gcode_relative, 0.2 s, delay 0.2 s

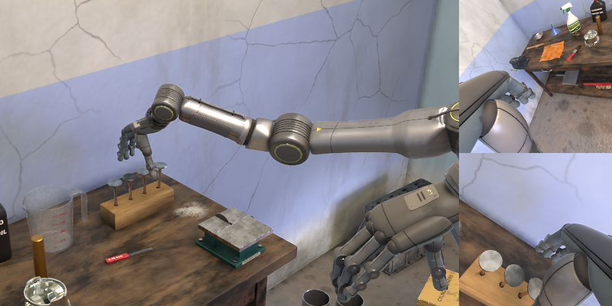R 891 -523 159, 0 0 -100, 69 -73 0, 114, tips 17 -13 147, 25 124 148, 5 124 149, -15 123 145, -33 118 125. L 442 406 490, 0 0 -100, -100 0 0, 114, tips 18 13 147, 25 -124 148, 5 -124 149, -15 -125 145, -33 -123 122. Camera 696 1147 1057, -3 -89 -46, -100 2 4

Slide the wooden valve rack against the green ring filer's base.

T1 G91 G1 X-0.2 Y-0.1 Z-12.2 A0.0 B0.0 C0.0 S105.8
T1 M100 (thumb) -0.1 9.5 0.6
T1 M100 (index) 0.1 -8.3 0.5
T1 M100 (middle) 0.2 -5.0 0.0
T1 M100 (ring) 0.2 -4.8 0.2
T1 M100 (little) 0.5 -7.5 4.5
